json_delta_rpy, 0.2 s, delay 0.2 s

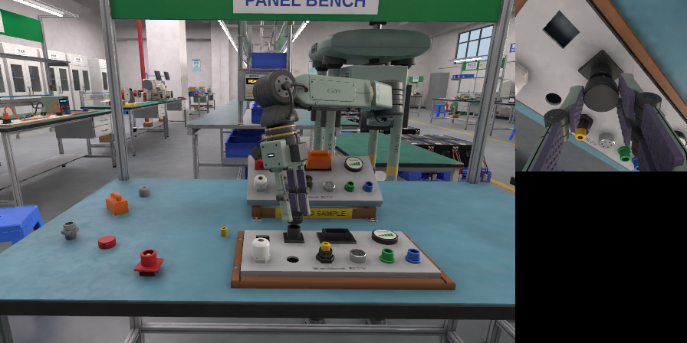R 803 -367 89, 15 17 -97, -74 67 0, 33. Base. Camera 1425 -447 336, -97 1 -26, 1 100 1

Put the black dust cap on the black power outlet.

{"arm": {"position": {"x": 0.1, "y": 0.1, "z": -6.3}, "grip": 0.00}}
